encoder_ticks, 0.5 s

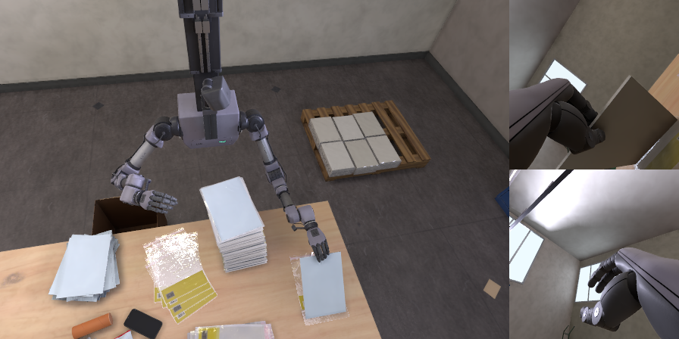R joints 24 45 130 101 -23 1, 502 -184 493, 36 92 -14, 38 -1 92, 32, tips 15 24 124, 23 71 125, 5 70 125, -13 70 121, -33 71 109. L joints 24 19 84 10 -20 -9, 715 432 182, 76 24 -60, -64 17 -75, 2, tips 16 -35 124, 21 -52 126, 5 -51 124, -11 -48 121, -28 -49 109. Torso joints 349. Base. Camera 1175 -42 1608, -57 15 -81, 18 98 6
2326,2561,3526,3198,1787,2056,32,15,24,124,23,71,125,5,70,125,-13,70,121,-33,71,109,2325,2265,3000,2164,1817,1945,2,16,-35,124,21,-52,126,5,-51,124,-11,-48,121,-28,-49,109,349,0,0,2048

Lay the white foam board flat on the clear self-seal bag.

2326,2561,3526,3198,1786,2056,32,15,24,124,23,71,125,5,70,125,-13,70,121,-33,71,110,2273,2268,3025,2157,1788,1963,15,16,-27,124,22,-60,126,5,-61,125,-12,-56,121,-30,-56,109,349,0,0,2048
